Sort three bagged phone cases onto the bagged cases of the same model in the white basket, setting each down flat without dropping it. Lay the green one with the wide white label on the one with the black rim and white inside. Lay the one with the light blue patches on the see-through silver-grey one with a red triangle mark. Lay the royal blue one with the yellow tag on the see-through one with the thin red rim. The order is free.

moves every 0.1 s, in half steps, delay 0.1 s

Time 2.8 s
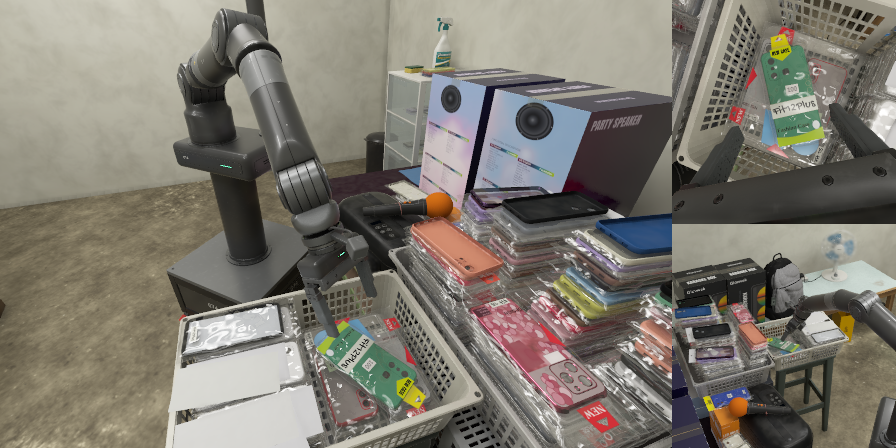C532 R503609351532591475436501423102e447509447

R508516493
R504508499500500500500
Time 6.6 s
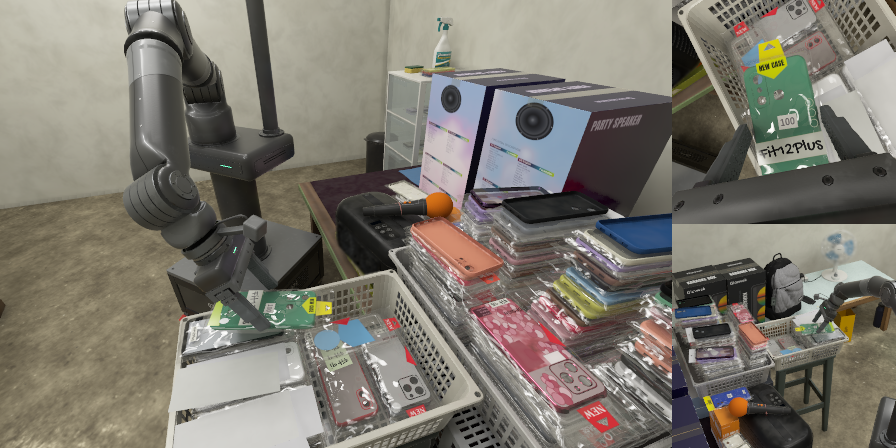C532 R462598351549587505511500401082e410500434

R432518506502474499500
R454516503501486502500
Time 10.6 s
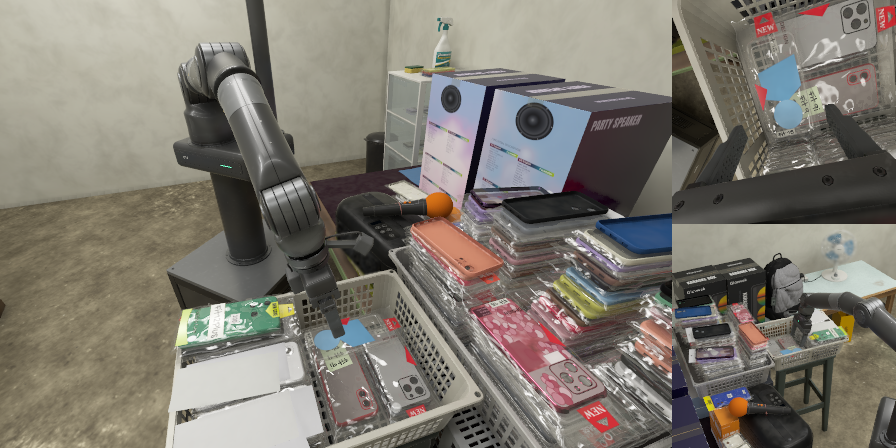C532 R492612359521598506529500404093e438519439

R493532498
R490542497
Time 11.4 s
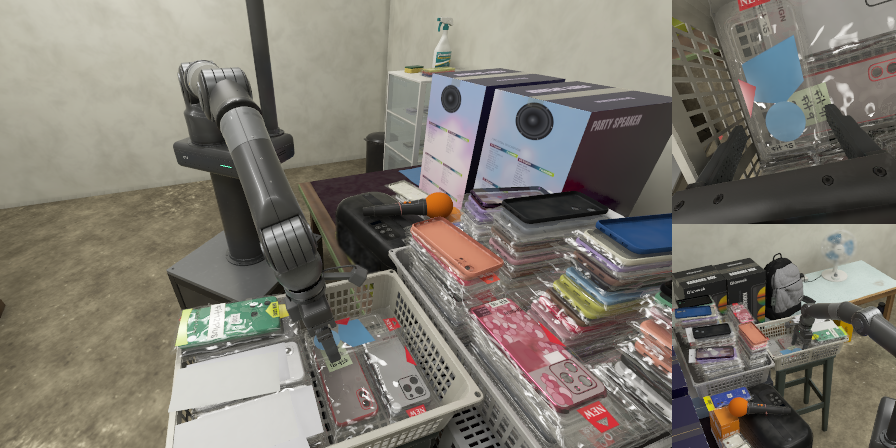C532 R490628358521598507529500404093e438531437

hold
hold
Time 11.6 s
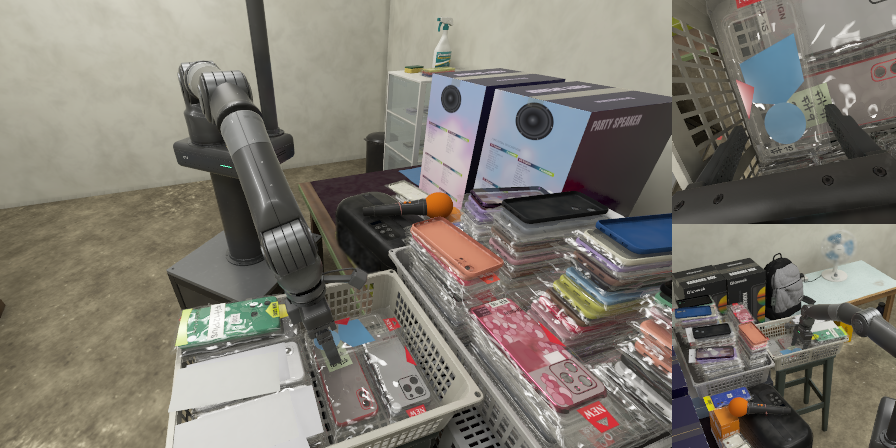C532 R490629358521598507529500404084e437531437

hold
hold
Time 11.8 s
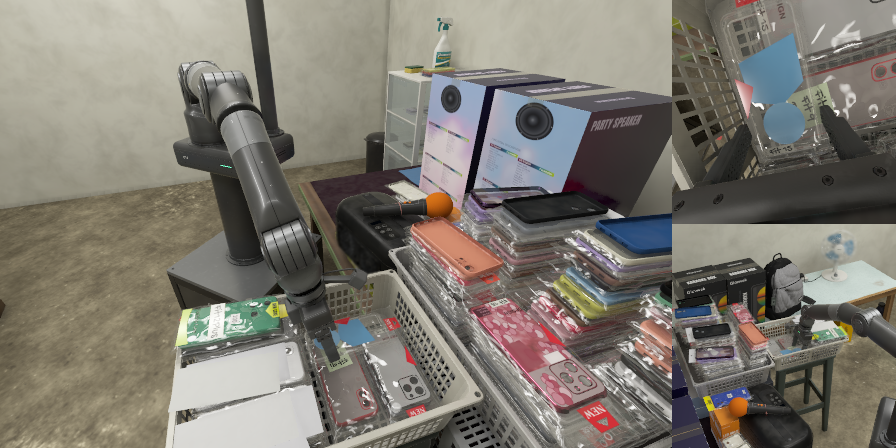C532 R490629358521598507529500404081e437531437

hold
R500500500500500500494
hold
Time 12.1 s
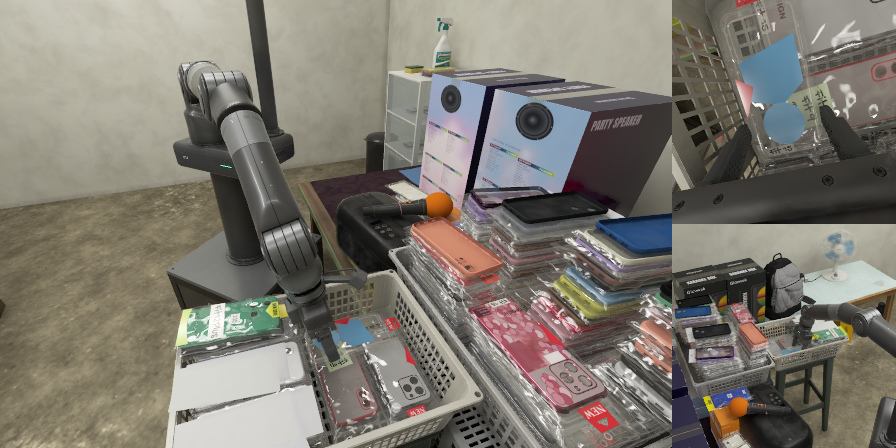C532 R490629358521598507529500404081e437531437

hold
R502488499e508494506
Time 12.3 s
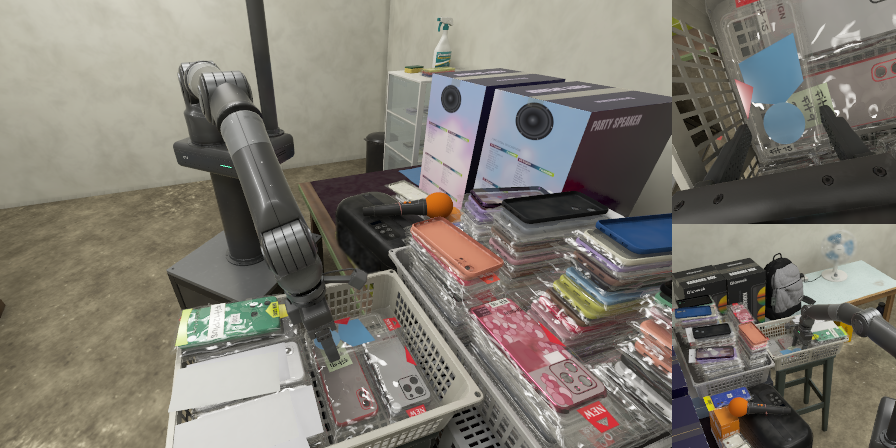C532 R490628358521598507529500404081e437531437

R504474499
R506452498
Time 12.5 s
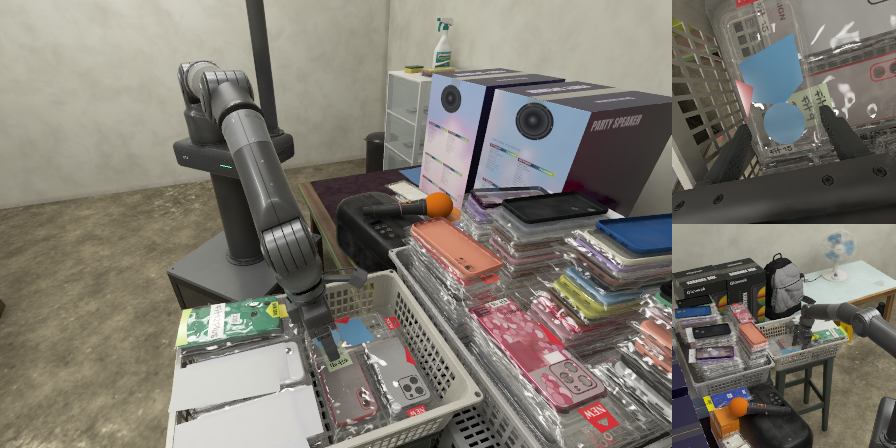C532 R491626358521598507529500404081e439530438

R505436496
R509424497500502500500
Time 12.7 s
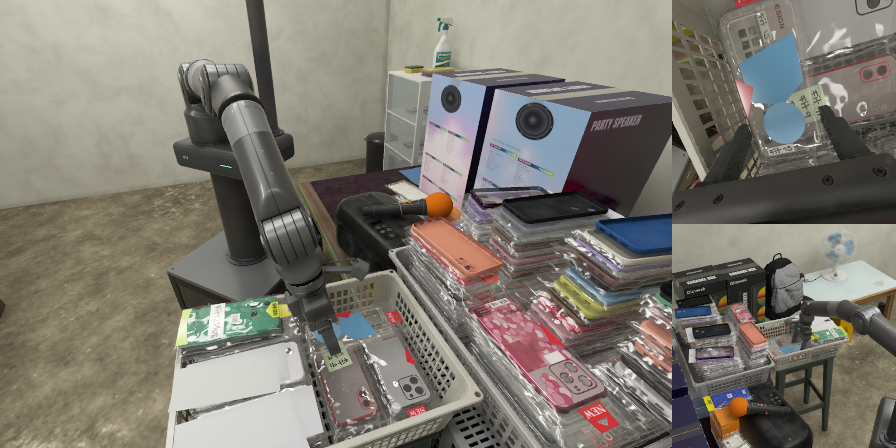C532 R491617357521598506529500404081e439526438

R511418496500508500500
R516416497500522500500
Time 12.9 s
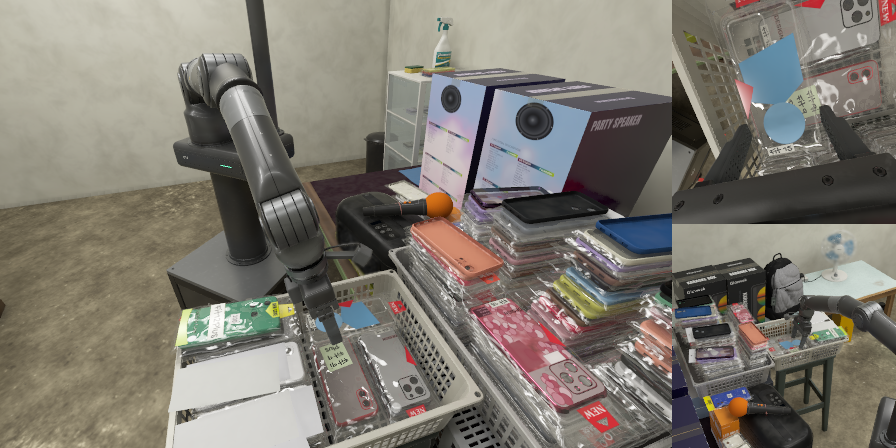C532 R492611357521598506527500404081e439520439

R518424496500538500500
R516446499500552500500
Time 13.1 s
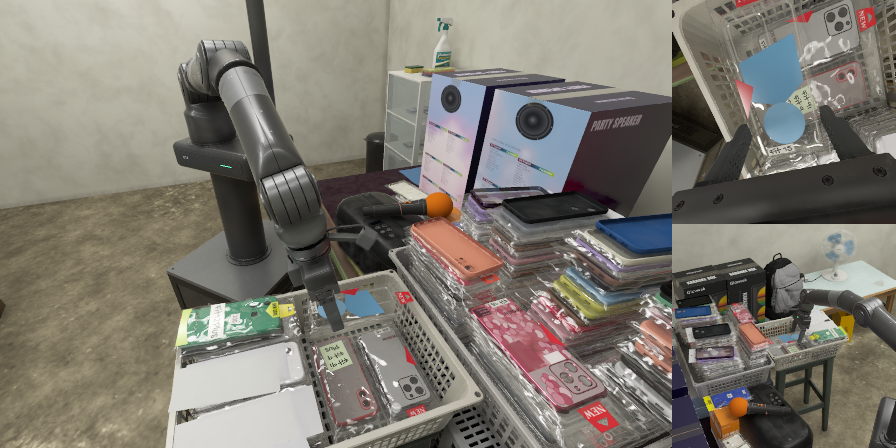C532 R494603356522598503513500401081e440514441

R513470500500562500500
R515488501500566500500
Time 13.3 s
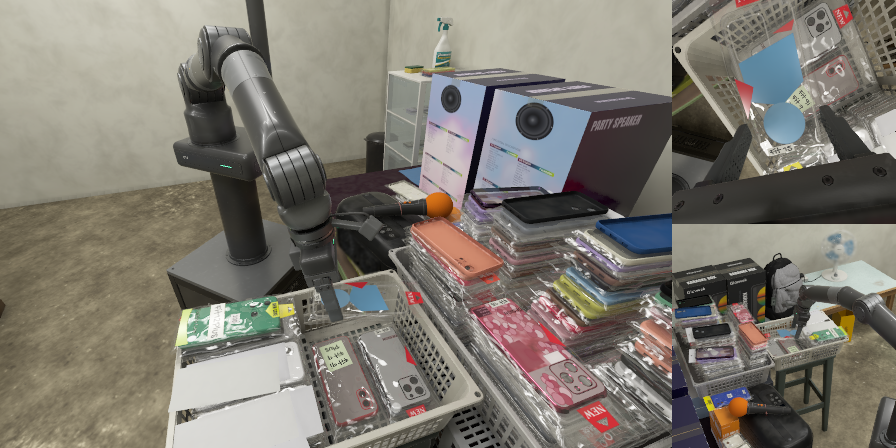C532 R496599356522598498491500400081e442510443

R517496500499566498500
R524502502499566498500
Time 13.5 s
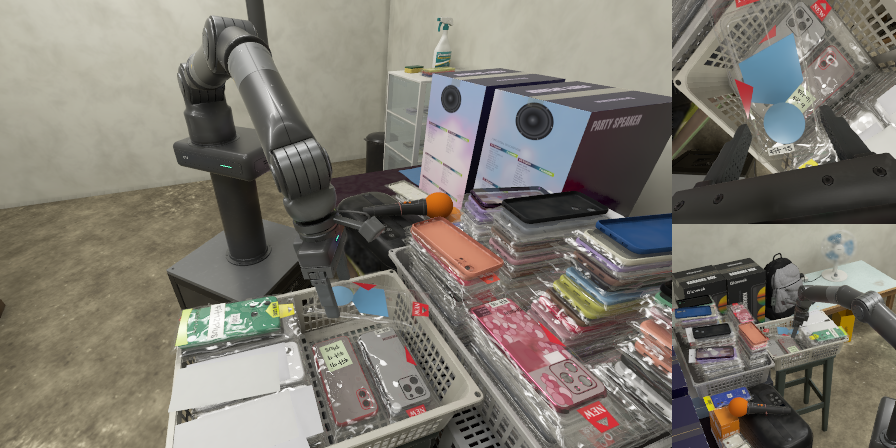C532 R498599356520598491461500408081e445507446

R531504504500566500500
R540508505500566500500e551520531
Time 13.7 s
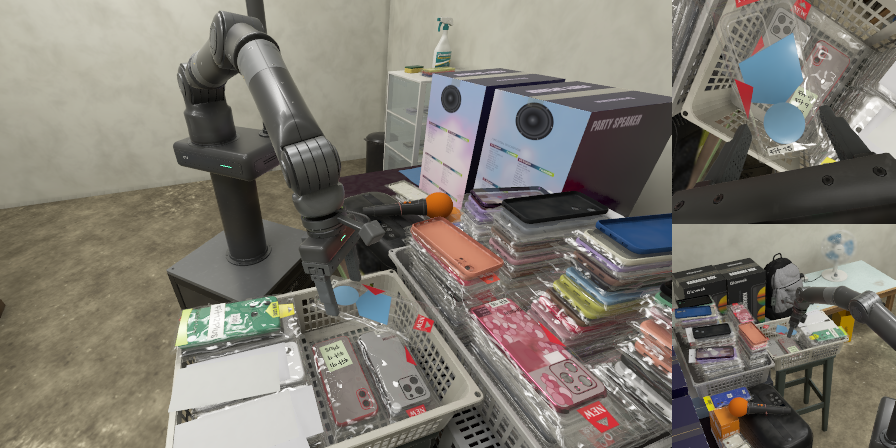C532 R501599357518598488444500417081e449507449

R546512505500566500500
R548524505499566498500
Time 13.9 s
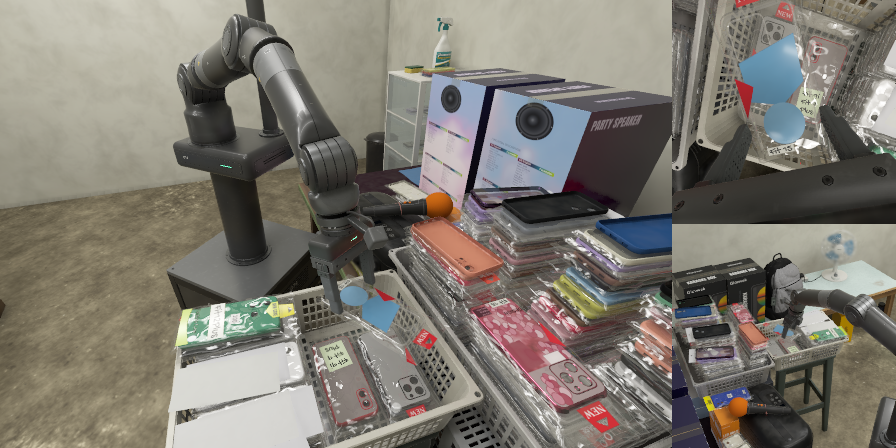C532 R506600357514598484426500433081e454511452

R546540505499562498500
R537556504499552498500
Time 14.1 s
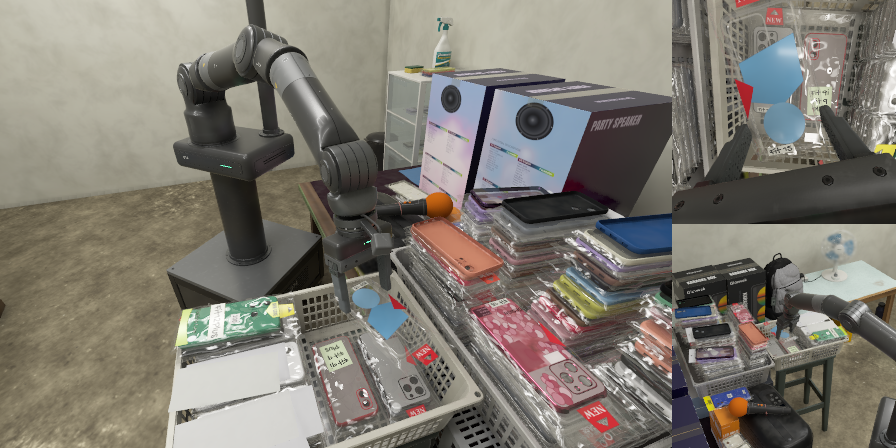C532 R510605358510598481412500452081e459517453

R528568503500538500500
R517570500500522500500
